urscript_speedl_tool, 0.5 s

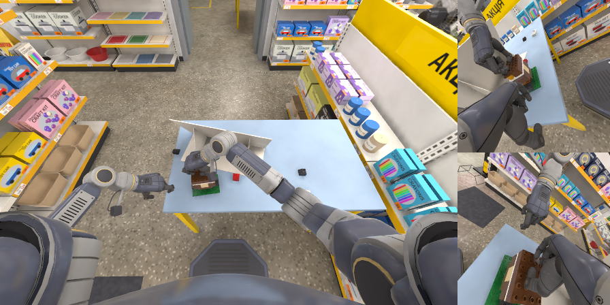R -129 625 310, 0 100 0, -100 0 6, 10, tips 18 28 106, 18 64 107, 7 43 73, -10 40 65, -21 39 59. L -278 669 238, 0 100 0, -94 0 -34, 34, tips 15 -13 110, 15 -80 110, 6 -43 74, -10 -40 66, -21 -39 59. Base. Head 0 56. Camera 1512, 0 83 56, 100 0 0

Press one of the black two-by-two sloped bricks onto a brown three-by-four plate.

speedl(in_tool([0.000, 0.000, -0.009, 0.00, 0.00, 0.00]), a=5) # right
rq_move(224) # right
set_thumb([-0.002, -0.007, 0.004]) # right
set_index([-0.002, 0.009, 0.004]) # right
set_middle([0.000, 0.002, 0.006]) # right
set_ring([0.000, 0.000, 0.006]) # right
set_little([0.000, 0.000, 0.004]) # right
speedl(in_tool([0.000, 0.000, 0.000, 0.00, 0.00, 0.00]), a=5) # left
rq_move(165) # left
set_thumb([0.000, 0.000, 0.000]) # left
set_index([0.000, 0.000, 0.000]) # left
set_middle([0.000, 0.000, 0.000]) # left
set_ring([0.000, 0.000, 0.000]) # left
set_little([0.000, 0.000, 0.000]) # left
set_base([0.000, 0.000, 0.000])
set_head([0.00, 0.00])
